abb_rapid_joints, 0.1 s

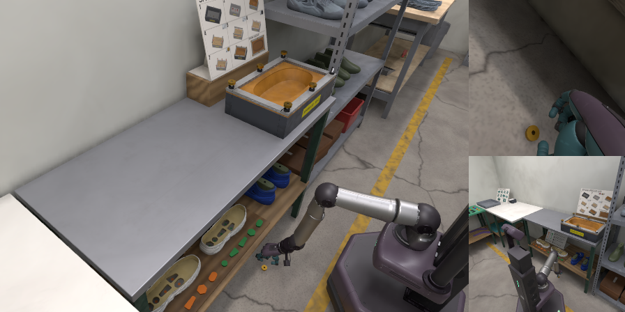R joints -20 90 -1 81 -4 -28 4, 544 188 65, 0 0 -100, 93 36 0, 24, tips 16 19 106, 17 74 108, 6 44 74, -10 40 66, -21 39 60. Torso joints 200. Base. Camera 226 1066 1509, 42 -64 -64, -81 -59 7
MoveAbsJ [-20.2,89.6,-1.5,81.2,-4.4,-27.8,3.9], vmax, fine, tool0;
g_MoveTo 24.5;
Set_thumb [16.4,19.4,106.4];
Set_index [16.5,74.0,107.7];
Set_middle [6.5,43.6,73.8];
Set_ring [-10.1,40.0,66.0];
Set_little [-21.5,39.0,59.7];
Set_torso [200.3];
Set_base [0.0,0.0,0.0];

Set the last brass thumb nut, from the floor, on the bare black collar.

MoveAbsJ [-19.7,91.4,-1.5,78.7,-4.8,-27.5,4.0], vmax, fine, tool0;
Set_thumb [15.9,19.7,106.3];
Set_middle [6.5,43.7,73.9];
Set_ring [-10.1,39.9,66.0];
Set_little [-20.7,39.1,59.1];
Set_base [0.1,0.0,0.0];
